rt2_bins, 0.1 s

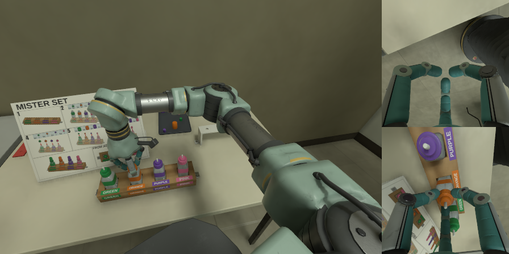R 492 -53 115, 0 0 -100, -45 89 0, 25, tips 0 -20 146, 18 10 146, -18 10 146. L 398 288 206, 0 0 -100, -19 -98 0, 15, tips 0 16 132, 14 -8 132, -14 -8 132. Base. Camera 99 -43 573, 66 -40 -64, -52 -86 0

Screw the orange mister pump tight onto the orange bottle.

0 129 128 128 128 128 86 236 128 128 128 128 128 128 128 128 128 128 128 128 128 128 128 227 128 128 128 128 128 128 128 128 128 128 128 128
